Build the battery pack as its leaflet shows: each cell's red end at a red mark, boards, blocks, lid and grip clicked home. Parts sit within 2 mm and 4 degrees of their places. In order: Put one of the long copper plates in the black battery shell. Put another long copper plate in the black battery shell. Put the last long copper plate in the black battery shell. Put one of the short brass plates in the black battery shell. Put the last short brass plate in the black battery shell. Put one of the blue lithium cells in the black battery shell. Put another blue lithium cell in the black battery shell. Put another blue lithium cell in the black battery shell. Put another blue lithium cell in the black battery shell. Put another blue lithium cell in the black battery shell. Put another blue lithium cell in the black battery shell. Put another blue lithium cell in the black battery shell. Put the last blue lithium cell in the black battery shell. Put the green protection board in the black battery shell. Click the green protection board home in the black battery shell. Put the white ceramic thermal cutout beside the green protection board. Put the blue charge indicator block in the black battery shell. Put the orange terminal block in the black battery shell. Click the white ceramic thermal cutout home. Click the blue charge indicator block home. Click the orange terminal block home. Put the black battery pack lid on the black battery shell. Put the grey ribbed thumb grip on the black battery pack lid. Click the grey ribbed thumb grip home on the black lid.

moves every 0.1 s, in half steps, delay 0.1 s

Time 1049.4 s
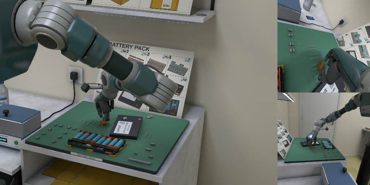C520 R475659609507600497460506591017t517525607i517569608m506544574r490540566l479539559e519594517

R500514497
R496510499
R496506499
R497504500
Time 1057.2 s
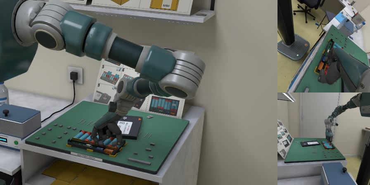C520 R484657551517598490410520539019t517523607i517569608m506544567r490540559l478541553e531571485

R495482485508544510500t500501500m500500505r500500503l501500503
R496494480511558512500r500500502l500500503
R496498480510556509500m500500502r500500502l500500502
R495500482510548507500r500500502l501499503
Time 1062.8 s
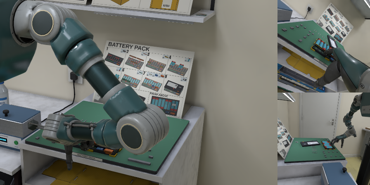C520 R460662544509597523535475590096t515488623i525607624m506610624r490540566l479539560e509597462

R504482501m501493502
R518482495i500501500e527468506
R535486485m499501499
R544494483i501502500m499504498
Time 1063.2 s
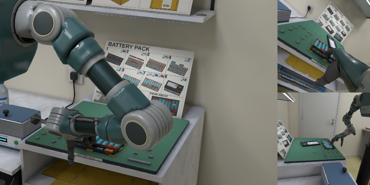C520 R462659544508598520536478591096t515488623i523604624m507601627r490540566l479539560e512594462

R542504484m499505498
R525512490
R505518497
R499520499
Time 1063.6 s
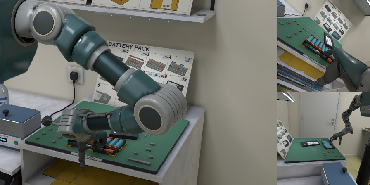C520 R470659541508598520536479591096t515488623i524606624m506606625r490540566l479539560e518585462

R497520497
R496520496
R496526496m500499501
R499526499m501497502
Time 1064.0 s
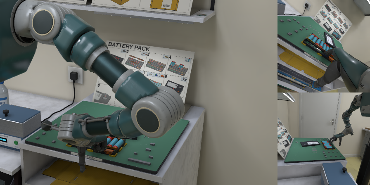C520 R470662540508597522536477591096t515488623i524607624m506609624r490540566l479539560e516586461

R499522499
Ri500497501m501494503
R499518501i500496501m501493504
R500508503m501492504
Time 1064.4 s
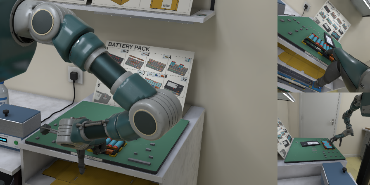C520 R470663540509597524536474590096t515488623i524609623m506611623r490540566l479539560e516587461

R502498504i500495502m501492504
R502490504m501492503
R503484503i500499501
R514480496i500501499m501495501
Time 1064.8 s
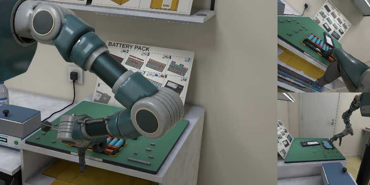C520 R470662541509597522536476590096t515488623i524604625m506606626r490540566l479539560e517586461

R526478489m500500499
R534488483i500503499m500504498
R533496484
R519506490
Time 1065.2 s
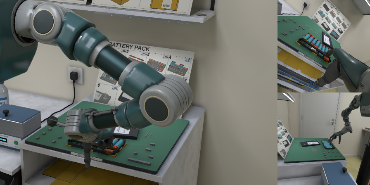C520 R476658538508598520536479591096t515488623i523602626m507603626r490540566l479539560e521577462

R503514497
R496520499
R497522497
R497522497m499500500
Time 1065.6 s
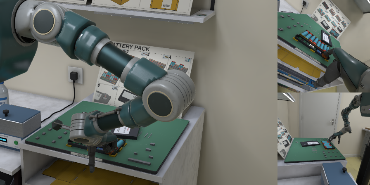C520 R478660537508598520536479591096t515488623i524606624m507606625r490540566l479539560e522576461

R497526497
R497526497
R499522499m500496503
R500522500i501497501m500494503
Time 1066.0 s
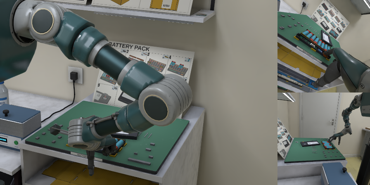C520 R478662536509597523536475590096t515488623i523608623m506610623r490540566l479539560e520578460

R501518501i501496501
R501508501i501496502m500492504
R503496503
R502488504i501497501m500493503
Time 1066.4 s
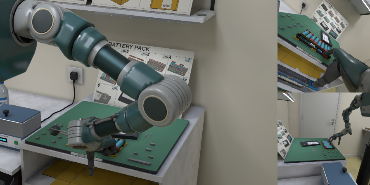C520 R478662537509597524536474590096t515488623i524606624m506609624r490540566l479539560e520578460

R502480504m500494502
R499476501i500501500m500496501
R497476500i499502499m500502499
R497482500m500504498
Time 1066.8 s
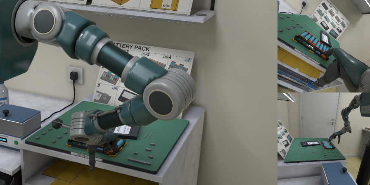C520 R478658537508598520536478591096t515488623i524604625m506602627r490540566l479539560e523574462

R499488501m500504498
R499494501
hold
hold
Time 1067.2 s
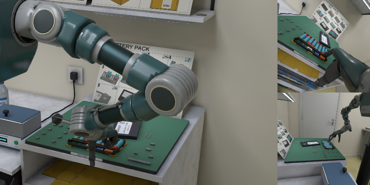C520 R479655537508598520536479591096t515488623i523601626m506606625r490540566l479539560e523572462

hold
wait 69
R499488501
R499476504500496500500
R504468517499486499500
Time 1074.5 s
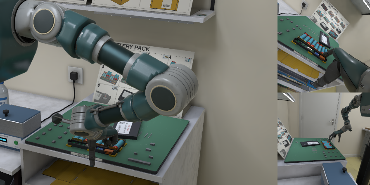C520 R479654537508598520536479591096t515488623i523602625m506606625r490540566l479539560e524572462

R509466535497474500500
R516478557494456500500
R521490573493442499500
R519496568493448499500
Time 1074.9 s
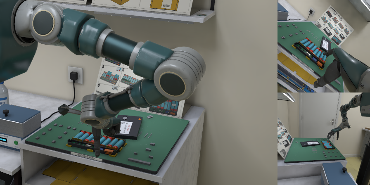C520 R480648544504598518516481597096t515488623i523602625m506606625r490540566l479539560e528562466

R514496556496458499500
R511498548497462500500
R511498545497464500500
R509498543499466499500
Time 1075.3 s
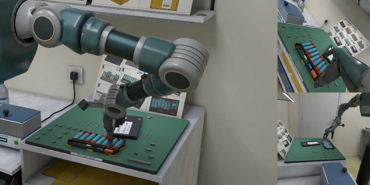C520 R484648557499599514482486597096t515488623i523603625m506606625r490540566l479539560e530560470

R508498539499468499500
R508498536497470497500
R508498536497470497500
R507500534499470499500
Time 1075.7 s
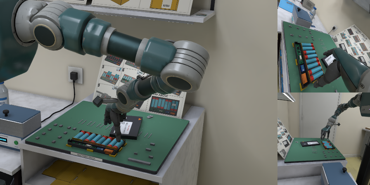C520 R487648566498599512459488590096t515488623i523603625m506606625r490540566l479539560e532562476

R508500536499468499500
R508500545497462497500
R508498551497456497500
R509496556498454496500
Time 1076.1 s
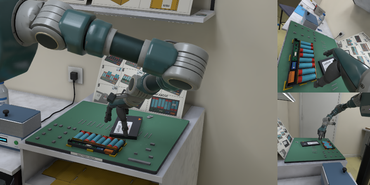C520 R490648574497599509438491578096t515488623i523603625m506606625r490540566l479539560e533566485

R514496569498444493500e495540584
R518498578498434493500e487542610
R517498577500436494500e482534613
R513502566500446494500
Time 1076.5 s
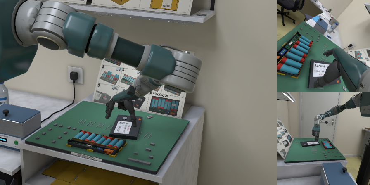C520 R494648589498600506411495546096t515488623i523603625m506606625r490540566l479539560e531574503

R511508545500460494500
R506516529500472497500
R502522515500484497500
R502524507500494497500
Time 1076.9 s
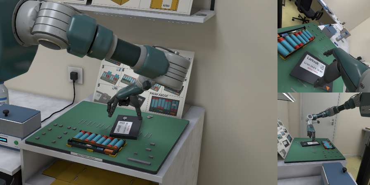C520 R497650601498600505401497515096t515488623i523603625m506606625r490540566l479539560e526579521

R499518501501498499500
R497510500
R499504499
hold
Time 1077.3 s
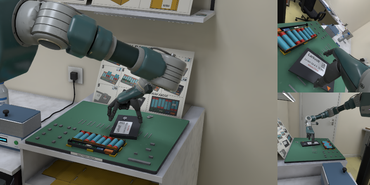C520 R497654602499600506401498512096t515488623i523603625m506606625r490540566l479539560e525581523

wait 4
R497498497
hold
R497498497
R496498499
hold
hold
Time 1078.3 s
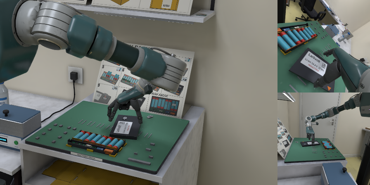C520 R497654602499600506401498512096t515488623i523604625m506606625r490540566l479539560e525581523

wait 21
R505502497
R511506497
R508512497
R501516499
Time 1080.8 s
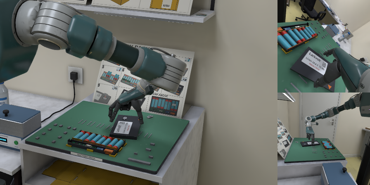C520 R499655601499600506401498512096t515488623i523604625m506606625r490540566l479539560e525581523

R499518499
R496518499
R499514499
R501510499
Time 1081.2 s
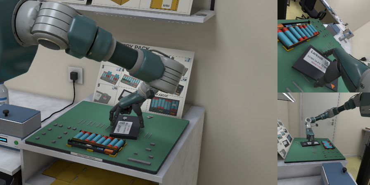C520 R499659601499600506401498512096t515488623i523605625m506606625r490540566l479539560e524583524

R501508499i501501500
R500508497
hold
Ri500498501
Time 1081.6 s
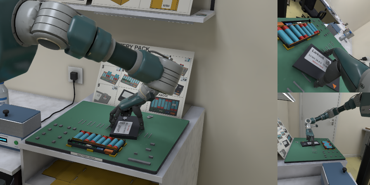C520 R499661601498600506401498512096t515488623i524608623m506607625r490540566l479539560e523584524

Ri500497501
hold
Ri500496501
Rt500506502i500497501m500497500
Ri500498501m500494500
Ri500499500
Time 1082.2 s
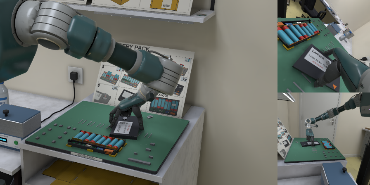C520 R499661601498600506401498512096t515489623i524607624m506605625r490540566l479539560e523584524

Rt500509502i500495502m500497501
Rt500519503i500489503m500492501r500500498l500501498
Rt501529503i499484504m500486501r500500497l501500497
Rt501530503i499482505m500484501l501500497
Rr500500497l501500497
R499502499r500500497
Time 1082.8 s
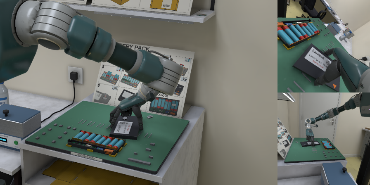C520 R499661601499600506401498512096t515493624i524607624m506605625r490540563l479539557e523584524

Rl500500498
Rr500500497l500500498
hold
Rr500501497l500501498
R499500499
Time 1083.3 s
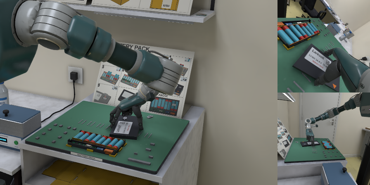C520 R499660601499600506401498512096t515492624i524606624m507605625r490540559l479539554e523584524

R499498499
Rr500501499l500501499
R499496499
R499494499
R499492499r500501499l500501499
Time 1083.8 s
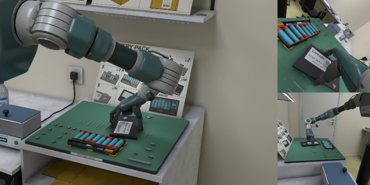C520 R499660601499600505401498512096t515492624i524606624m506604625r490541557l478541552e523584524

R499490499
R499490499
R499488499
R499478499
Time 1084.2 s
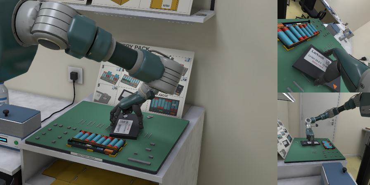C520 R500659601499600506401498512096t516492624i524606624m506604625r490542556l478542551e524583524

R496468499e508482500
R491458495500506500500
R487454488500516500500
R479468476499534499500
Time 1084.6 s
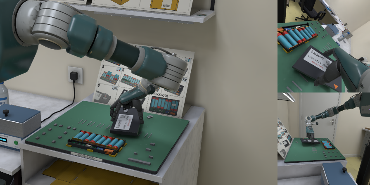C520 R499652601499600506401498514096t515492624i524605625m506604625r490542556l478542551e526580522

R470484465500550497500
R464494457500560497500
R461498454500566497500t499530503i499485504r499501499
R459500455499566499500
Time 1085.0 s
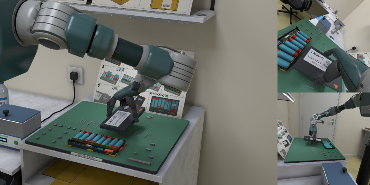C520 R494648594503600505411500546096t515492624i524605625m506604625r490542556l478542551e531575508

R461498460499562499500
R462498461499558499500e497508449
R461500460499560499500e486534444
R464500459499562499500t502530503e479544449
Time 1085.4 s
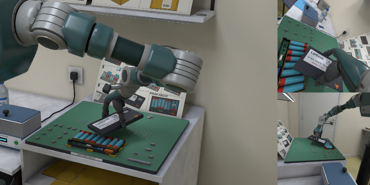C520 R486648585505600502442501581096t513491624i524605625m506604625r490543556l478542551e532573496

R464500459500564497500
R459500455500570497500
R459498455499572499500
R464498459499566499500
